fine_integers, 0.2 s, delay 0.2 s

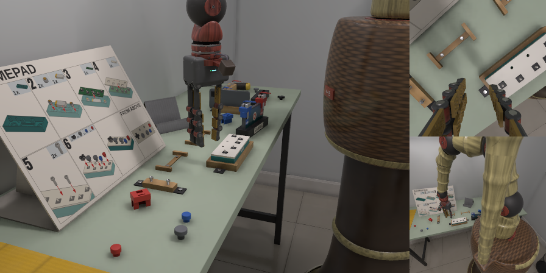R 534 134 88, 0 -1 -100, -87 -50 1, 38. Base. Camera 586 939 382, -6 -94 -35, -100 6 0
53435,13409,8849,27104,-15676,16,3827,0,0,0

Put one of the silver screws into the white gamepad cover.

58951,19183,8795,31001,-4808,-55,1336,-16,-20,0
